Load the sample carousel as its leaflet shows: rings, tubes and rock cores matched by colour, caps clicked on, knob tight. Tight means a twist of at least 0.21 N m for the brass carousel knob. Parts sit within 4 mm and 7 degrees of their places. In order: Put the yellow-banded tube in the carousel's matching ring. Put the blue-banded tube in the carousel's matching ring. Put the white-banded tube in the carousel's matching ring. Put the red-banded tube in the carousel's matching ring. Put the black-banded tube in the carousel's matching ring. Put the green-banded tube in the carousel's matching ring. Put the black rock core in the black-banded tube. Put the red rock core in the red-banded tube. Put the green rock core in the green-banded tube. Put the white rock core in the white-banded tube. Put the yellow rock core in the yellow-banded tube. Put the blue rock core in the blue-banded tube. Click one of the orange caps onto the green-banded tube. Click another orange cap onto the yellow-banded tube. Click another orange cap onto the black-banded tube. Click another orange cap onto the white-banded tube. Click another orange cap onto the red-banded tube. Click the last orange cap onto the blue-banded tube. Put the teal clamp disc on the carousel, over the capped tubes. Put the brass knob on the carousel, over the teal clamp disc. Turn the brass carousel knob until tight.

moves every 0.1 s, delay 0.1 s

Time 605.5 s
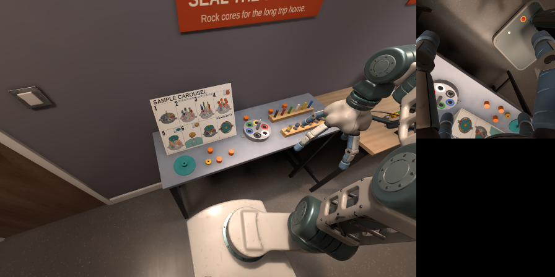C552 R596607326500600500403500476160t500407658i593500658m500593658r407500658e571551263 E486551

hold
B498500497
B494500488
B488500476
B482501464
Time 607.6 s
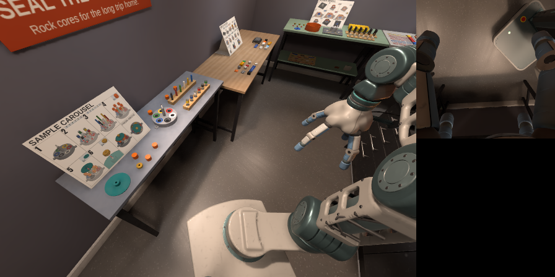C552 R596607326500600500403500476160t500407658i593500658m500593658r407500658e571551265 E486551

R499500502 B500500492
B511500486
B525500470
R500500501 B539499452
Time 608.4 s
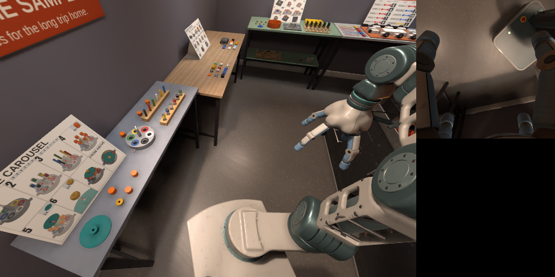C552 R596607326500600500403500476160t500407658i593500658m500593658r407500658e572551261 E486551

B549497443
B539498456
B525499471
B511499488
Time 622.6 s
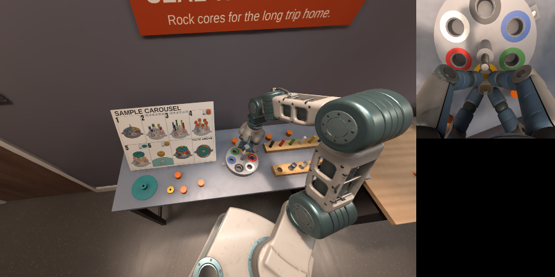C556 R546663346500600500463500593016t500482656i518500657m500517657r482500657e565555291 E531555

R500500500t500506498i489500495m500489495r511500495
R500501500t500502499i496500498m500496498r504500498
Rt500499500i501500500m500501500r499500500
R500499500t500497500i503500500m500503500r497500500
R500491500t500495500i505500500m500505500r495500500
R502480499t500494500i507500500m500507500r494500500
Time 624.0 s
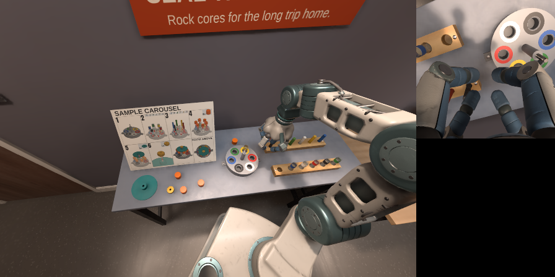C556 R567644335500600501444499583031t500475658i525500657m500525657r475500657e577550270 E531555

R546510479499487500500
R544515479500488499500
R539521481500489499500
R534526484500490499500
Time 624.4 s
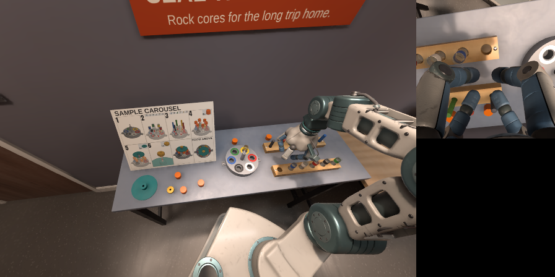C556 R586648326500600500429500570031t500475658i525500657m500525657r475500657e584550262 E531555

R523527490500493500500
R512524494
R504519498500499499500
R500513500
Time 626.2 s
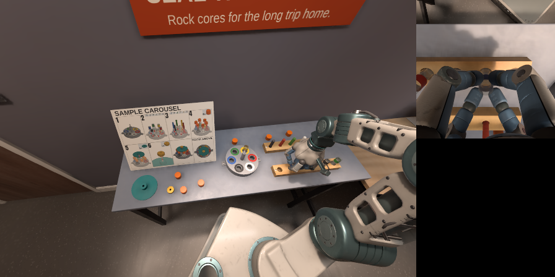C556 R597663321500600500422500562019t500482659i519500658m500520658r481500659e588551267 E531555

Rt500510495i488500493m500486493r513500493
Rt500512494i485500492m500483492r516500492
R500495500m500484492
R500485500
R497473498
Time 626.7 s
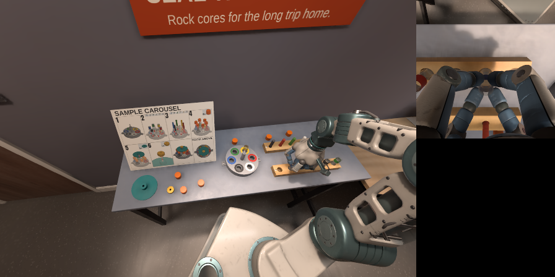C556 R597662321500600500422500562016t500484657i517500657m500519657r482500657e588551266 E531555

R490464496r515500492
R479462493
R468466489
R458473488
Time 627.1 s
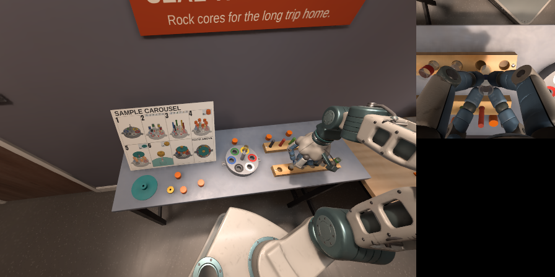C556 R593649320501600501422500562016t500484657i517500657m500519657r482500657e586549256 E531555

R453479489
R450485492
R448490496
R447494502
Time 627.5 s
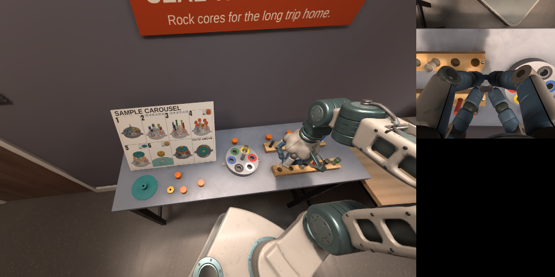C556 R574639315501600501422500562016t500484657i517500657m500519657r482500657e584550248 E531555

R447498508
R448502512
R450506516
R453511521
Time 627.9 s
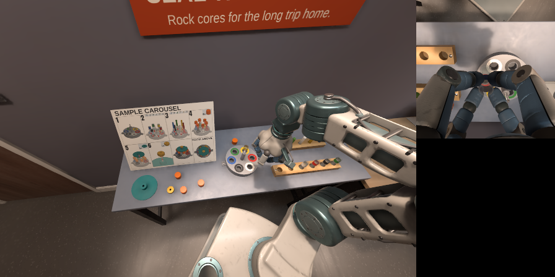C556 R552638318501600500422501562016t500484657i517500657m500519657r482500657e580550256 E531555

R456516524
R462522524
R470528521
R481528516
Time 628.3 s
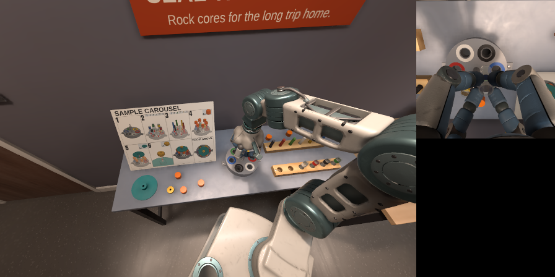C556 R533644327501600499422501562016t500484657i517500657m500519657r482500657e568549272 E531555

R491524509
R497516503
hold
R500501500
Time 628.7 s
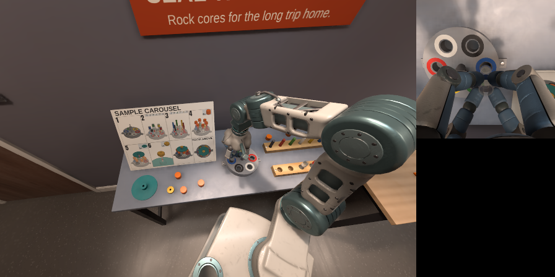C556 R527655332501600500422501562016t500484657i517500657m500519657r482500657e561551281 E531555

hold
hold
R501502501
R501504501
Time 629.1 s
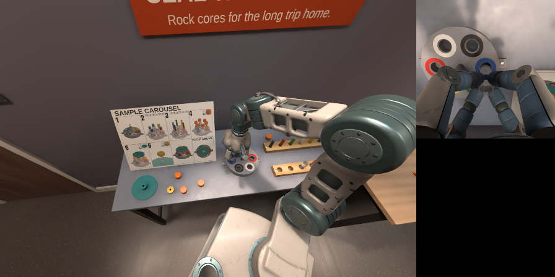C556 R527655332500600500422500562016t500484657i517500657m500519657r482500657e561551281 E531555

R501509500
R500513500
R500514500
R500512500
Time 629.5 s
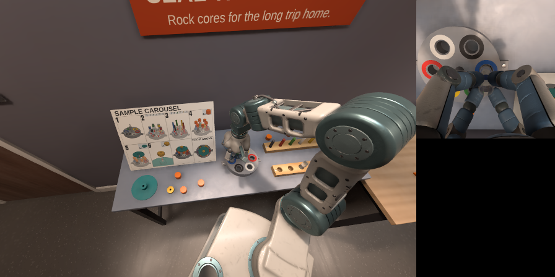C556 R528659332501600500422500562016t500484657i517500657m500519657r482500657e559551283 E531555

R500509500
R500506500
hold
hold
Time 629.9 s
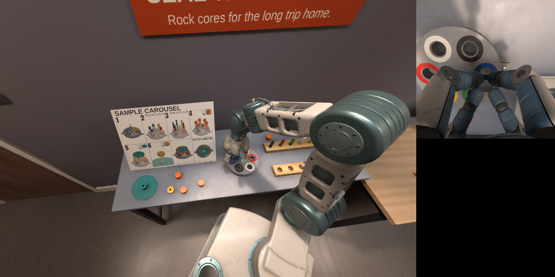C556 R528663332501600500422500562016t500484657i517500657m500519657r482500657e558552285 E531555

hold
R500501500t500505498i493500497m500492496r508500496e504502501
Rt500501500i501500500m500501500r501500500e503502501
R501501500t500498500i502500500m500502500r498500500
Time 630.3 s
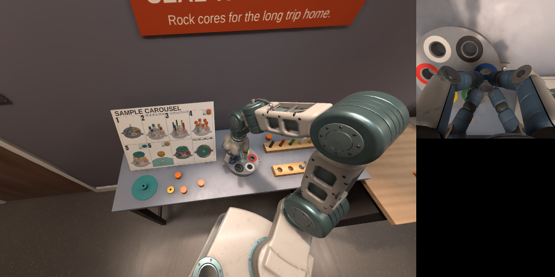C556 R528663332501600500422500562017t500483658i518500657m500519658r482500657e559553285 E531555

R499499500t500496500i504500500m500504500r496500500
R500491500t500491500i507500500m500507500r493500500
R502479499t500492500i507500500r493500500
R507466499t500495500i504500500m500503500r496500500
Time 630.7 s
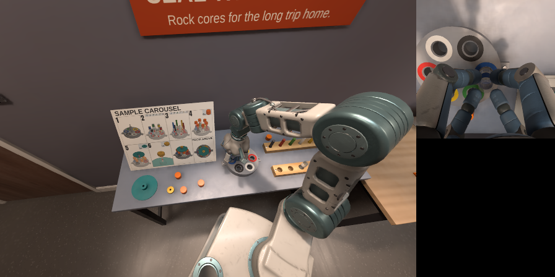C556 R528661332501600500422500562028t500477658i523500657m500524658r477500658e559553285 E531555

R513457499r499500500
R523457498
R533462497
R542470495m500499500
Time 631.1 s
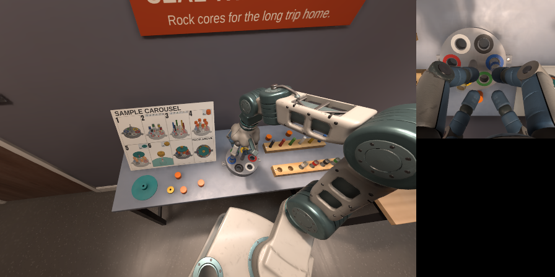C556 R535644331500600501421500562033t500474658i526500657m500526658r474500658e567550275 E531555

R547477495
R550485494
R552492495
R553498494
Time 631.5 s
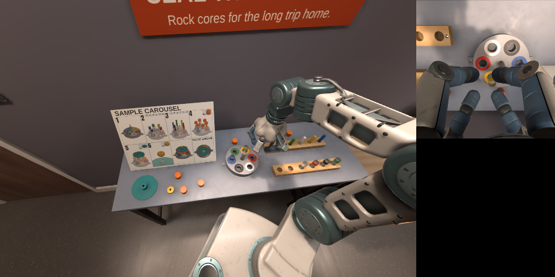C556 R555635329500600501421500562032t500474658i526500657m500525658r474500658e576549264 E531555

R553502494
R553506494
R552510495
R551513495
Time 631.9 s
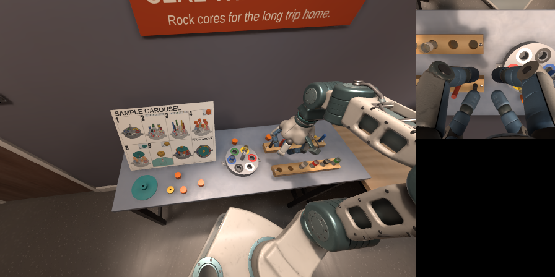C556 R577636327500600500421500562032t500474658i526500657m500525658r474500658e582549258 E531555

R549517494
R547521495
R545526495
R540531496
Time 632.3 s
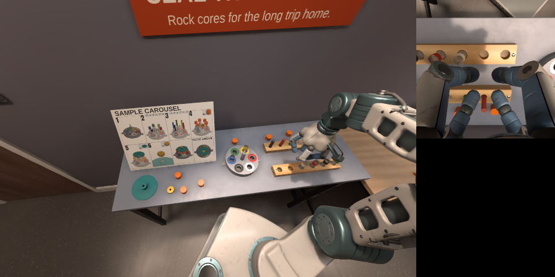C556 R598644324500600500421500562032t500474658i526500657m500525658r474500658e586550259 E531555

R533535497
R521533498
R510528499
R503520499
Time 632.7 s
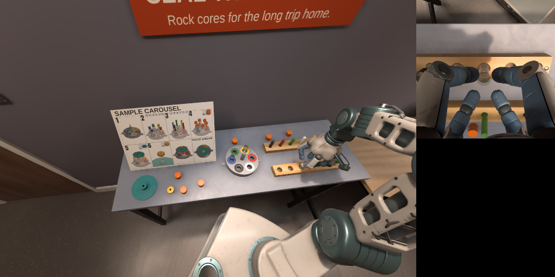C556 R610658323500600500421500562032t500474658i526500657m500525658r474500658e592552266 E531555

R500513500
R500507500
R499502500500500500500
hold
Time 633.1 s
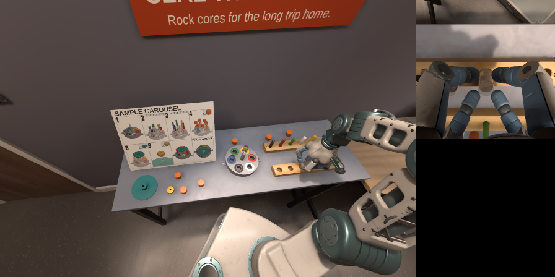C556 R611663323500600500422500562032t500474658i526500657m500525658r474500658e593553269 E531555

hold
Rt500506500i496500500m500494500r505500500
hold
Rt500506500i496500501r505500500
Rt500506500i496500501m500494500r506500500
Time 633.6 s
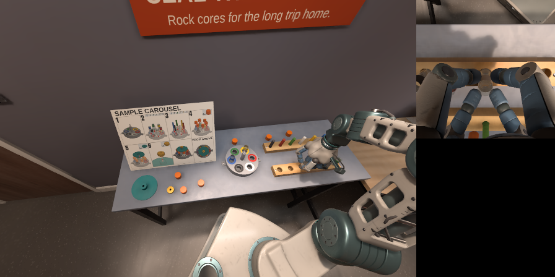C556 R610663323500600500422500562023t500479658i523500657m500521658r478500658e593553269 E531555

Rt500506500i495500500m500494500r505500500
Rt500501500i494500500m500499500r503500500
Rt500500499i494500499r500500499
Rt500505498i497500498m500494497r505500498
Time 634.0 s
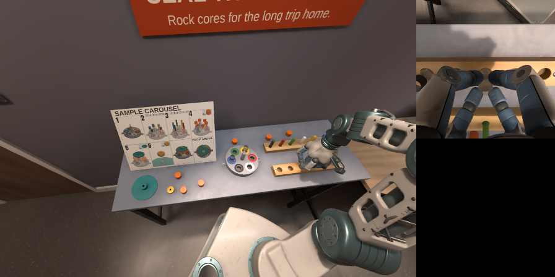C556 R610663323500600500422500562019t500482659i518500658m500519659r481500659e593553269 E531555

Rt500509497i492500496m500487495r511500495
Rt500511496i490500495m500485494r515500494
R500498500i489500495r513500494
R500490500m500486493
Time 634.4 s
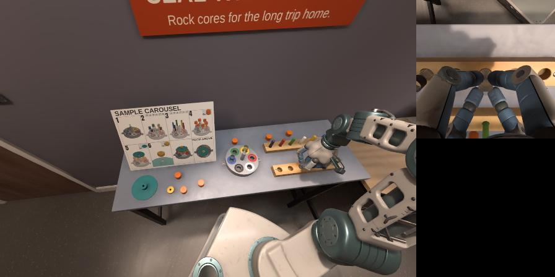C556 R610663323500600500422500562016t500483658i518500658m500518659r482500658e593553269 E531555

R499479500
R492472500500498500500
R482470500500495500500
R467475501500492500500t500511495i487500494m500484492r515500493
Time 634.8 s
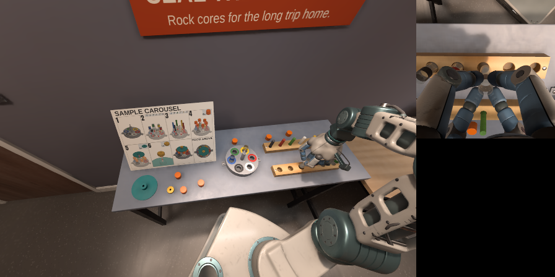C556 R608654323500600500420500560016t500483658i517500658m500518658r482500658e591551265 E531555

R454483500500489500500t500512494i486500493m500483491r516500492
R447491500499487500500i485500492m500482491r517500491
R446496500499487501500
R446500500499487501500t500511495i488500494m499484492r515500493
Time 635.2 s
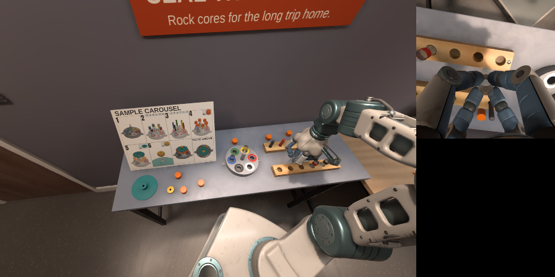C556 R589647323501600500412501547016t500483658i517500657m500518658r482500658e585549259 E531555

R446503500500487501500t500509496i489500495m499486493r513500494
R446505500500487500500i490500495r512500494
R447507500500487500500i489500494m499486493r513500493
R451510500500488501500i490500495r513500494
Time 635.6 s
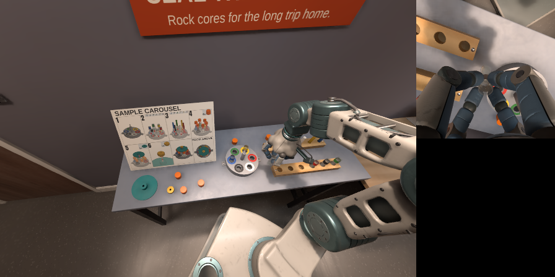C556 R566649323501600500404501529016t500483658i517500658m500518658r482500658e581549260 E531555

R457512500500489501500
R469512500500492501500
R480511500500495501500t500511495i487500494m499484492r515500493
R491507500t500512494i486500493m499483491r516500492
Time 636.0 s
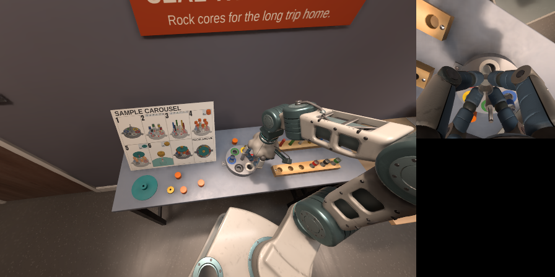C556 R550654323500600500401500515016t500483658i517500657m500518658r482500658e575549267 E531555

Rt500509496i490500495m499486494r512500494
R500500500500500500500m499487494
Rm499486494
Rm499486493
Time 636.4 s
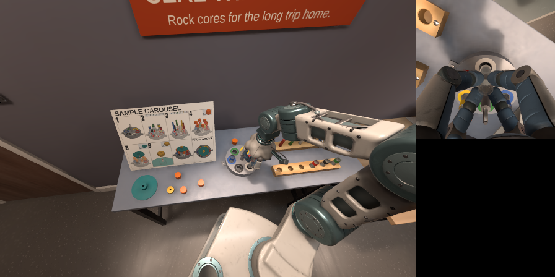C556 R548655323500600500401500514016t500483658i517500657m500518659r482500658e574549269 E531555

R500502501
R500504501
R500509501
R501513500
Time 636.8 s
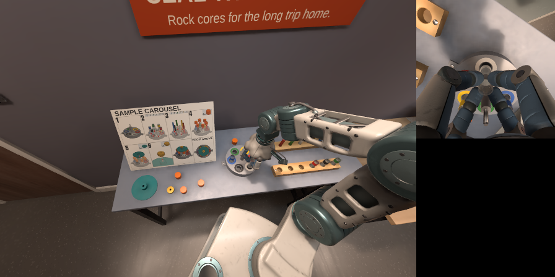C556 R548656323500600500401500514016t500483658i517500657m500518659r482500658e573550270 E531555

R501514500
R500512500m499486493
R500509500m499486493
R500506500m499486493
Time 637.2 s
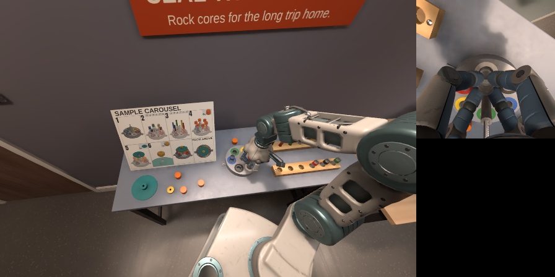C556 R548662323500600500401500514016t500483658i517500657m500518659r482500658e572550273 E531555

Rm499486493
Rm499486493
Rm498486493
R500500500m498486493
Rt500507497i492500496m499489495r509500496
R500501500t500502499i497500499m500496499r503500499
Rt500499500i501500500m500501500r499500500
R500501500t500497500i503500500m500503500r497500500
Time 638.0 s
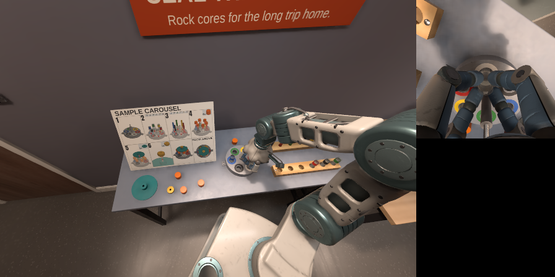C556 R548663324500600500401500514017t500482659i518500658m500519659r481500658e571550274 E531555

R500500500t500495500i505500500m500505500r495500500
R501491500t500491499i509500500m500508499r491500499
R504479500500501500500t500493499i506500500m500506499r495500499
R514469500500503500500t500497499i503500500m500503499
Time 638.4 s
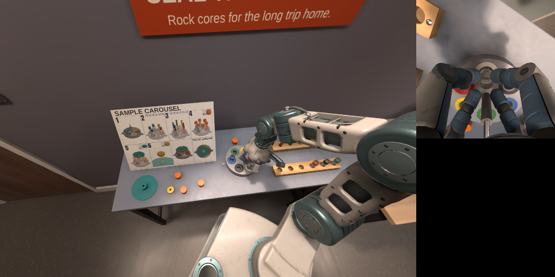C556 R549660323500600500401500514030t500475658i524500658m500524658r475500658e572550273 E531555

R526466500500505500500
R539471501499508500500t500501500r501500500
R548479501499510500500
R553486501500510500500e516500485
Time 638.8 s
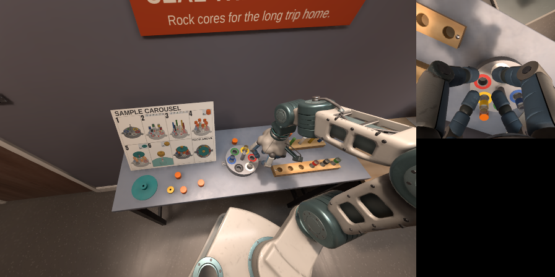C556 R561648324500600500403500523033t500474657i526500658m500526658r474500657e578549263 E531555

R554491501500510500500m500499500e515501490
R555496500500511499500
R554500501500511499500
R554504501500511500500
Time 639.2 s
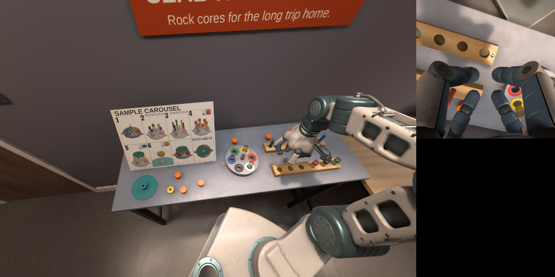C556 R584644324500600500408500538032t500474657i526500658m500525658r475500657e584549258 E531555

R555507501500511500500
R554510502500511499500
R552513502500510499500
R549519501500510499500
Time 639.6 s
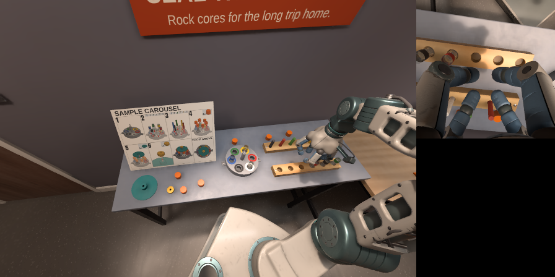C556 R607648324499600500415500552032t500474657i526500658m500525658r475500657e589550261 E531555

R544524500501509499500
R530526500501506499500
R517525500500503499500
R506520501500501499500
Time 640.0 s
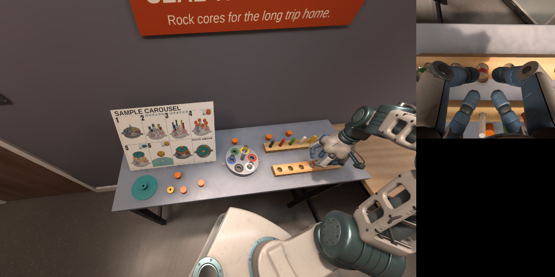C556 R623658324499600500421500561032t500474658i526500658m500525658r475500657e597553268 E531555

R501514501
R499507500
hold
hold
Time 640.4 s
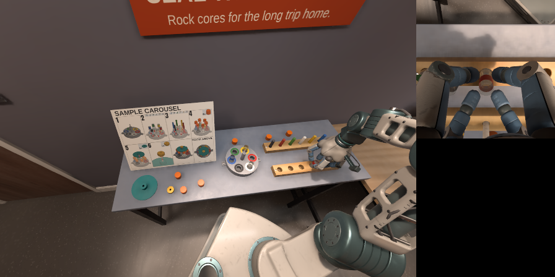C556 R624663325500600500421500562032t500474658i526500658m500525658r475500657e599555272 E531555

hold
Rt500505500i494500500m500494500r505500500
hold
Rt500505500m500494500r505500500
Rt500505500i494500500m500494500r505500500
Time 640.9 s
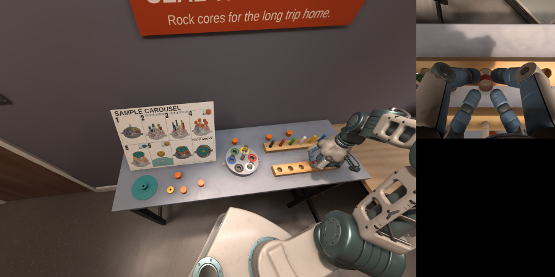C556 R624663325500600500421500562025t500478658i522500658m500522658r478500657e599555272 E531555

Rt500505500i494500500m500494500r505500500
Rt500501500i494500500m500499500r505500500
Rt500503498i495500497m500494497r504500498
Rt500507496i490500494m500488493r510500494
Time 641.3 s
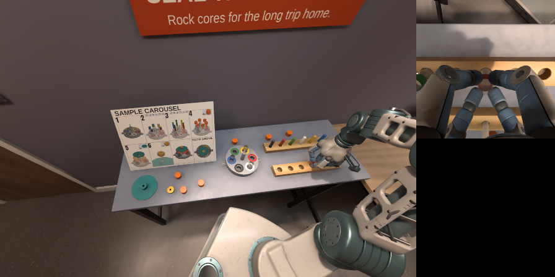C556 R624663325500600500421500562018t500481658i518500659m500518659r481500658e599555272 E531555

Rt500511495i485500491m500483491r515500491
Rt500510495r515500492
R500495500
R500485500
